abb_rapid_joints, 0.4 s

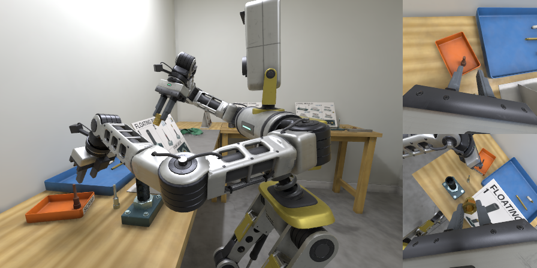R joints 115 33 -72 111 -84 94 -148, 406 -57 293, 45 21 -87, 72 -67 21, 28. L joints 80 18 -67 72 -115 71 14, 632 24 116, 49 -34 -80, -58 -81 -1, 32. Torso joints 359. Base. Camera 343 614 364, -12 -97 -20, -99 12 0
T_ROB_R: MoveAbsJ [114.7,32.8,-71.9,111.2,-83.7,94.3,-148.0], vmax, fine, tool0;
T_ROB_R: g_MoveTo 28.1;
T_ROB_L: MoveAbsJ [80.2,17.8,-66.9,71.7,-115.0,70.5,14.5], vmax, fine, tool0;
T_ROB_L: g_MoveTo 31.9;
Set_torso [358.9];
Set_base [0.0,0.0,0.0];

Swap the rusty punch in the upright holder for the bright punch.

T_ROB_R: MoveAbsJ [114.7,32.8,-71.8,111.2,-83.7,94.4,-148.0], vmax, fine, tool0;
T_ROB_R: g_MoveTo 18.1;
T_ROB_L: MoveAbsJ [78.9,20.9,-64.0,72.4,-103.6,71.6,-6.7], vmax, fine, tool0;
T_ROB_L: g_MoveTo 34.9;
